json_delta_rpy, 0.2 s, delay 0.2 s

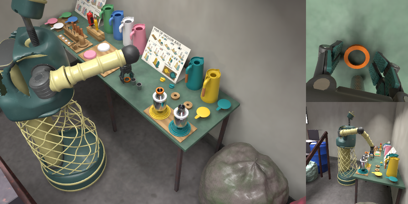R 569 223 20, 1 1 -100, 93 37 1, 72. Base. Camera 471 -1505 1665, 12 65 -75, 98 -19 -1

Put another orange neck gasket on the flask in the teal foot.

{"arm": {"grip": 0.39}}
